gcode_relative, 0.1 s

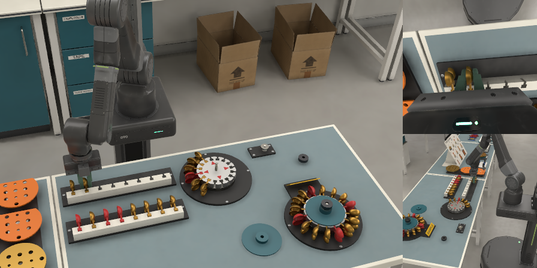R 419 -236 22, 0 0 -100, -2 100 0, 14. Base. Camera 1700 -256 1313, -72 23 -65, 27 96 3

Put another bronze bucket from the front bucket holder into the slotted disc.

G91 G1 X0.0 Y0.0 Z0.0 A0.0 B0.0 C0.0 S0.0
